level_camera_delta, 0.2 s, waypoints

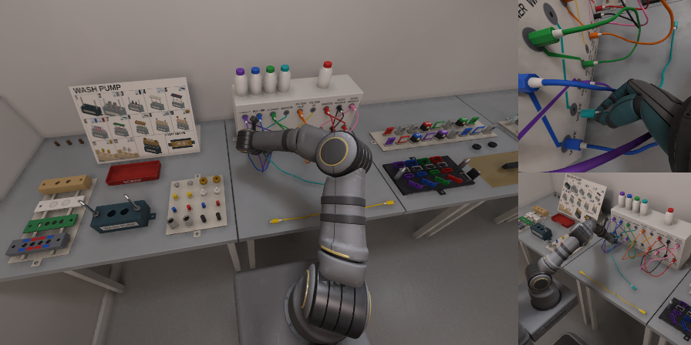R 6 602 633, -29 58 76, 87 49 -4, 0, tips 12 30 104, 14 46 106, 6 37 57. Base. Head -10 51. Camera 675, 0 78 63, 100 0 0

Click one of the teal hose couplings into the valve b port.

R502499501500500500500t501505499i501494498m500500500 B500500500
